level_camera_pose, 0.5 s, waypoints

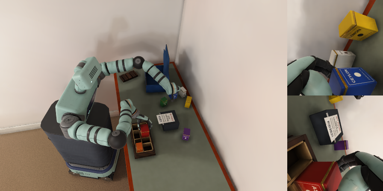R 2 1085 668, 8 86 -50, 99 -1 15, 47, tips 12 10 104, 20 69 105, 6 70 105. L 231 1106 1010, -23 86 45, -89 0 -46, 42, tips 13 -11 104, 20 -65 105, 5 -65 105. Base. Camera 1956, 0 75 66, 100 0 0
R501771417508586450599499515047t500500500i500500500m500500500 L558776503477586545411500454042t500500500i500500500m500500500 B500500500

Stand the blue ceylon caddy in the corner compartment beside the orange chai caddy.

R501774416509586450599499516032t503523496i498489499m500489498 L558776503476586545412500453027t501479496i498511499m500512497
